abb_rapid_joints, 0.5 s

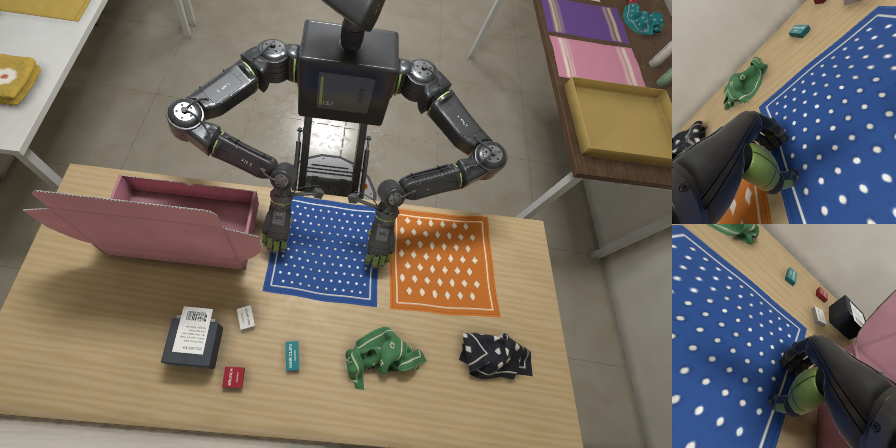R joints 90 41 -104 115 46 -73 87, 494 -138 15, -1 -1 -100, 100 -6 0, 46, tips 15 17 125, 21 78 125, 4 77 125, -12 77 122, -28 79 109. L joints 84 43 -95 112 46 -70 75, 508 134 15, -1 0 -100, -100 6 1, 44, tips 15 -18 124, 21 -77 125, 4 -77 125, -12 -76 122, -27 -79 110. Torso joints 323. Base. Camera 931 -47 1082, -43 6 -90, -7 99 10
T_ROB_R: MoveAbsJ [90.1,41.2,-103.8,114.6,46.5,-73.0,86.9], vmax, fine, tool0;
T_ROB_R: g_MoveTo 45.6;
T_ROB_R: Set_thumb [15.4,16.6,124.6];
T_ROB_R: Set_index [20.9,77.8,125.4];
T_ROB_R: Set_middle [4.0,76.5,125.0];
T_ROB_R: Set_ring [-12.4,76.7,121.8];
T_ROB_R: Set_little [-27.7,78.5,109.4];
T_ROB_L: MoveAbsJ [83.5,42.7,-95.3,111.6,46.4,-70.2,74.7], vmax, fine, tool0;
T_ROB_L: g_MoveTo 44.1;
T_ROB_L: Set_thumb [15.3,-17.8,123.9];
T_ROB_L: Set_index [20.9,-77.3,125.3];
T_ROB_L: Set_middle [3.9,-76.5,125.1];
T_ROB_L: Set_ring [-12.4,-76.4,121.7];
T_ROB_L: Set_little [-27.3,-79.1,109.5];
Set_torso [322.8];
Set_base [0.0,0.0,0.0];

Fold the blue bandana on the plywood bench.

T_ROB_R: MoveAbsJ [89.7,41.2,-104.1,114.8,45.9,-72.9,87.3], vmax, fine, tool0;
T_ROB_R: g_MoveTo 30.8;
T_ROB_R: Set_thumb [15.0,23.8,124.6];
T_ROB_R: Set_index [20.9,70.2,125.4];
T_ROB_R: Set_middle [4.0,67.2,125.0];
T_ROB_R: Set_ring [-12.4,67.2,121.8];
T_ROB_R: Set_little [-27.8,71.0,109.4];
T_ROB_L: MoveAbsJ [83.3,42.6,-95.5,111.3,46.7,-70.2,74.6], vmax, fine, tool0;
T_ROB_L: g_MoveTo 31.2;
T_ROB_L: Set_thumb [15.4,-23.3,123.9];
T_ROB_L: Set_index [20.8,-69.2,125.3];
T_ROB_L: Set_middle [3.9,-67.1,125.0];
T_ROB_L: Set_ring [-12.4,-66.9,121.7];
T_ROB_L: Set_little [-27.4,-71.9,109.5];
Set_base [0.0,-0.2,0.0];
